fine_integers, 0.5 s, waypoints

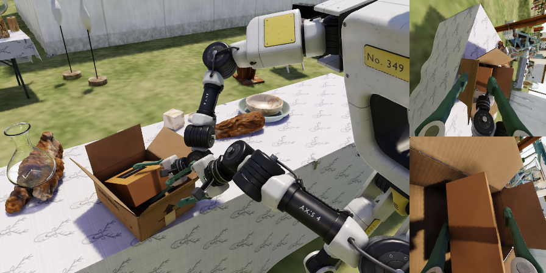R 685 -419 125, 73 -42 -53, 26 -55 79, 124. L 618 -163 277, 54 -52 -66, 29 -62 73, 50. Camera 750 484 856, -27 -81 -52, -95 32 -1
68508,-41922,12474,21139,7692,8001,12400,61819,-16291,27688,22582,6484,5304,5037

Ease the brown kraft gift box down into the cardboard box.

68420,-42714,8699,21534,7755,8017,12400,61836,-16115,27788,22583,6481,5303,5037
